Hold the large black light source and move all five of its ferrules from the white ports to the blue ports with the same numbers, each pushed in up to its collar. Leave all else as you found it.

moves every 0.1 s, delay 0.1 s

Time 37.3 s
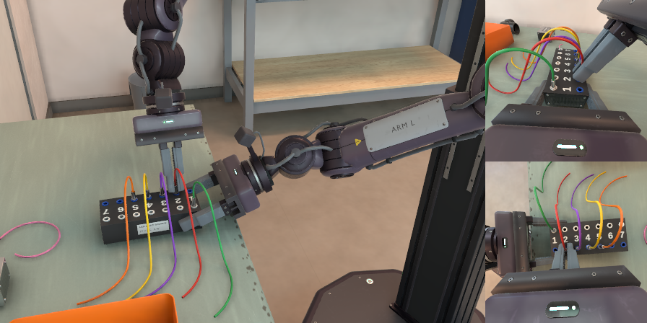C532 R473625424512590458404500474004e492532516 L474633420410535475473500596070e592569404

R501503500
R501500500501500501510
R501500500501500501509
hold
hold
R501500500500500500500
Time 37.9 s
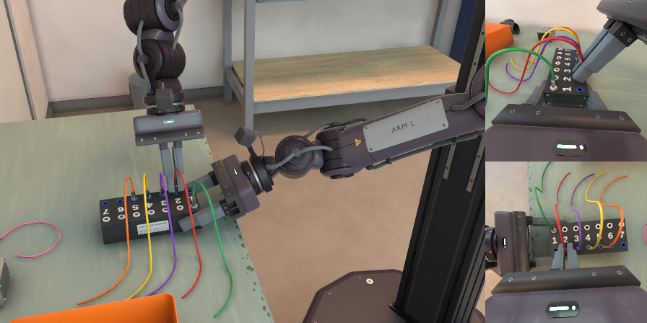C532 R473625424511590459404500474004e492531516 L474633420410535475473500596070e592569404

hold
R502498501
R500495507
R498493514
R500494516
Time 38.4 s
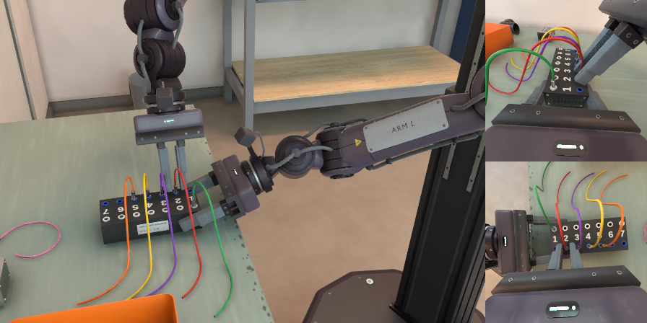C532 R473625425512590459404500474013e492531517 L474633420410535475474500596070e592569404

R505496514501500500500
R511498509
R515499503501500501500
R513500493501500501500
R510501482
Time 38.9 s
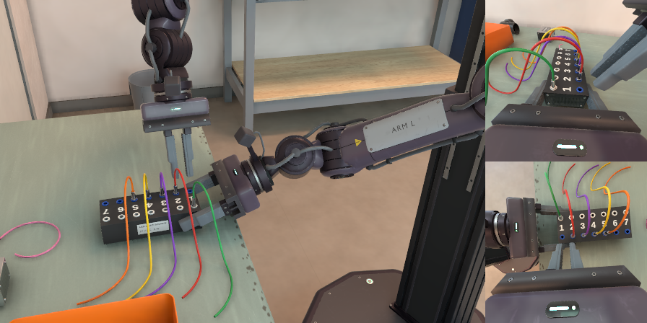C532 R476623432511591460404500474013e493529524 L474633420410535475474500596070e592569404

R510503471
R510504466
R509503472
R506502483
R503500493
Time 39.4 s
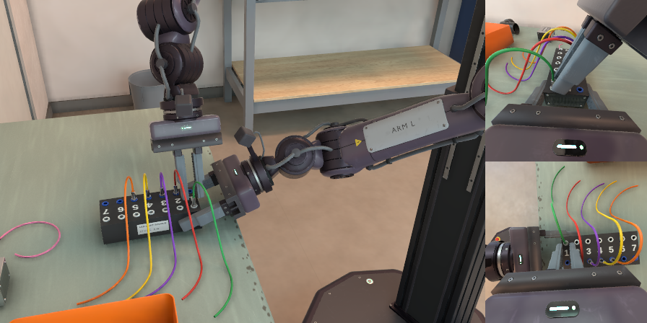C532 R481625417511591460404500474013e492533511 L474633420410535475474500596070e592569404

hold
R501499500
R501500500500500500487
hold
R502499500
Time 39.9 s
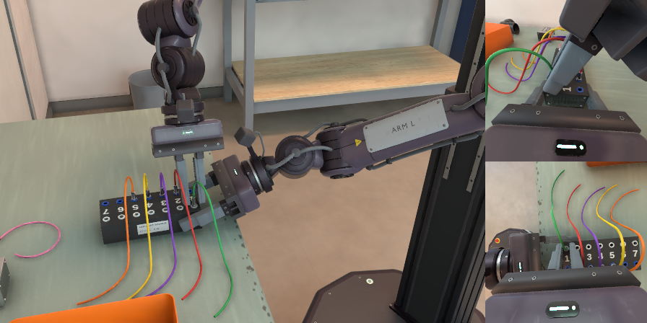C532 R482625416511591460404500474013e492534510 L474633420410535475474500596070e592569404

hold
hold
hold
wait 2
R501495500
R501490500
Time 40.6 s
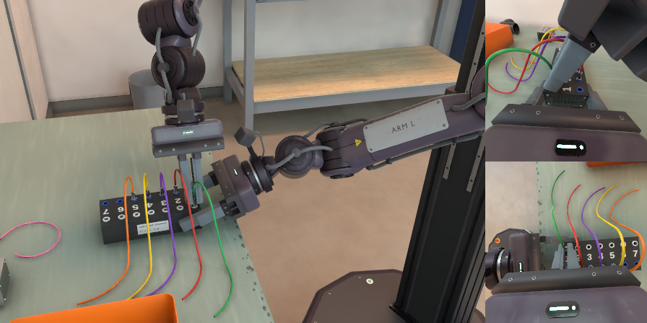C532 R482625416511591460404500474004e492534510 L474633420410535475474500596070e592569404

R501485499
R501483499
R501490500
hold
hold
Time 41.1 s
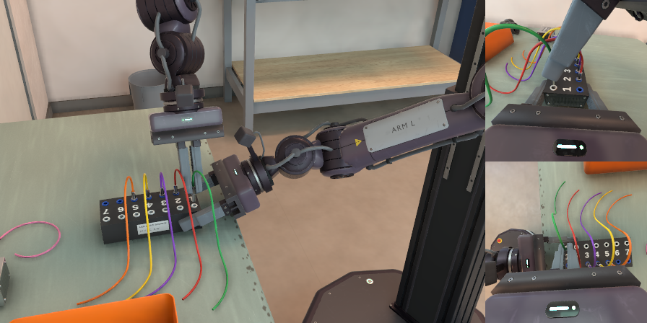C532 R482620416511591460404500474004e491531512 L474633420410535475474500596070e592569404

hold
R500498508
R498497516
R495499521
R496501521
R498503514
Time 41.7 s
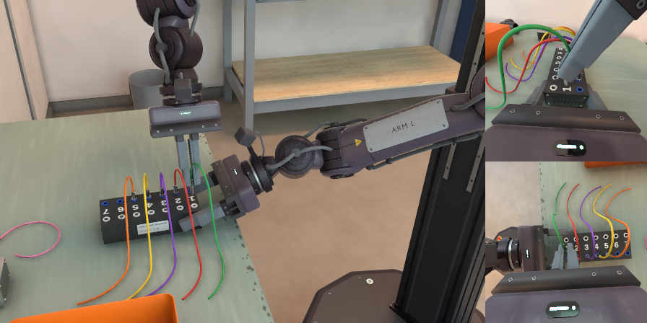C532 R480619422511591460404500474004e491530517 L474633420410535475474500596070e592569404

R499503506
R500502502
hold
hold
hold
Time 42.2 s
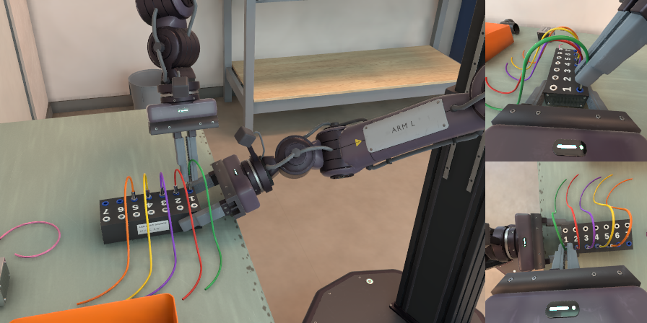C532 R479621426511591460404500474004e492530520 L474633420410535475474500596070e592569404

R501500500
R501502500
R501504500
R501505500
R501505500
R501505500
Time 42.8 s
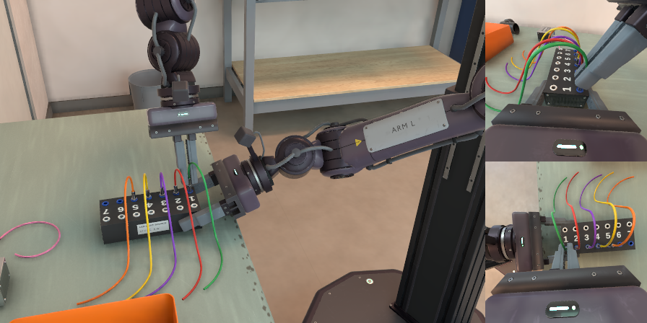C532 R479623426511591460404500474004e492530519 L474633420410535475474500596070e592569404

R501506500
R501507500
R501507500
R501508500
R501508500
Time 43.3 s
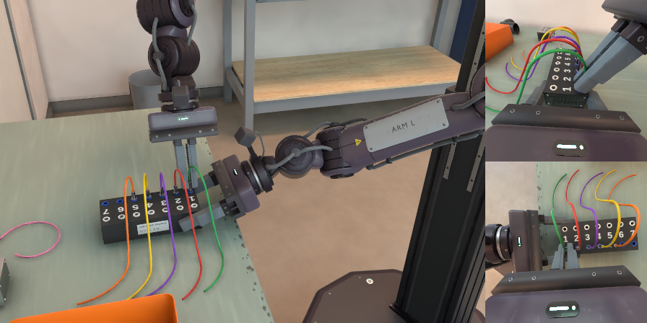C532 R479625426511591460404500474004e492531519 L474633420410535475474500596070e592569404

hold
hold
R501502500 L501499499
R501500500501500500510 L501498499500500501510
R501499500501500500509 L501498499500500501509
hold
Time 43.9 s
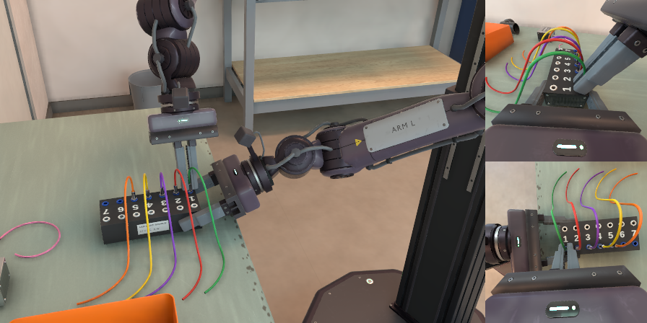C532 R479625426511591460404500473004e492532518 L474633420410535475474500596070e592569404

R502499500500500501500
hold
hold
R501498501 L503498501
R499495505 L509498503
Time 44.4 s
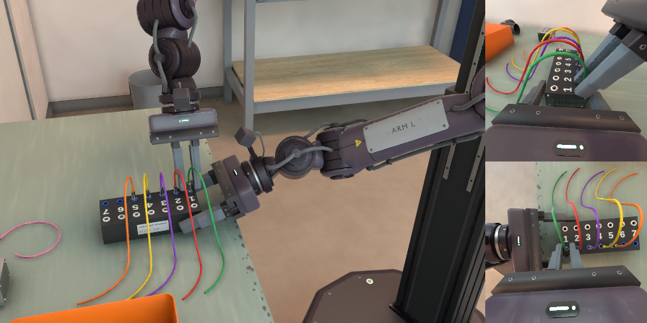C532 R479625426511591460404500473013e492532519 L474633419409534475473500596079e592569404

R498490511 L517497504
R496482520 L526495506
R495474527500500500540 L532494508
R494468529500500500540 L534492509
R494465528500500500540 L534491509500500500521
